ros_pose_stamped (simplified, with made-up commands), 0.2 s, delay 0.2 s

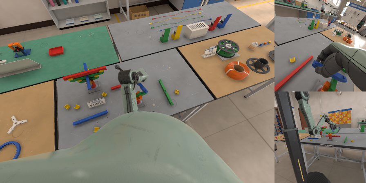R 588 103 175, 19 19 -96, 74 -67 1, 12, tips 20 38 149, 31 69 150, 8 69 150, -14 51 67. Base. Head 10 60. Camera 96 12 870, 49 9 -87, 17 -98 0
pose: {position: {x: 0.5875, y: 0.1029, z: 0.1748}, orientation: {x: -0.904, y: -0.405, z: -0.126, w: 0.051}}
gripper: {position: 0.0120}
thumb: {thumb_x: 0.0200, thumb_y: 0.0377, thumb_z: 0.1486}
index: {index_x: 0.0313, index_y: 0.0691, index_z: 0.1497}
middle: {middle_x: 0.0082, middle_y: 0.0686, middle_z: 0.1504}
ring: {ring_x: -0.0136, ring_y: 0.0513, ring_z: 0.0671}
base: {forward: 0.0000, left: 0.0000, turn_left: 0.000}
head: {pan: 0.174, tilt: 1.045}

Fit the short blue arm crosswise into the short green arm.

pose: {position: {x: 0.5448, y: 0.1023, z: 0.1599}, orientation: {x: -0.953, y: -0.274, z: -0.128, w: 0.034}}
gripper: {position: 0.0003}
thumb: {thumb_x: 0.0224, thumb_y: 0.0632, thumb_z: 0.1395}
index: {index_x: 0.0289, index_y: 0.0574, index_z: 0.1451}
middle: {middle_x: 0.0070, middle_y: 0.0539, middle_z: 0.1435}
ring: {ring_x: -0.0136, ring_y: 0.0513, ring_z: 0.0670}
base: {forward: 0.0001, left: 0.0000, turn_left: 0.000}
